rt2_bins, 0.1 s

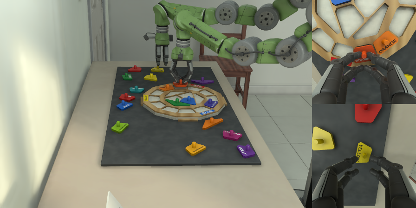R 677 -330 57, 0 0 -100, 24 -97 0, 27, tips 18 -22 146, 18 21 146, -18 21 147, -18 -22 146. L 554 -95 60, 0 0 -100, 100 -4 0, 8, tips 18 12 146, 18 -12 146, -18 -5 145, -18 6 144. Base. Camera 430 1423 632, 14 -90 -42, -99 -16 2

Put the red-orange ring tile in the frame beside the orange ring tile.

0 128 128 125 128 128 128 200 128 128 128 128 128 128 128 128 128 128 128 128 128 128 125 128 128 130 255 128 128 128 128 128 128 128 128 128 128 128 128 128 128 128
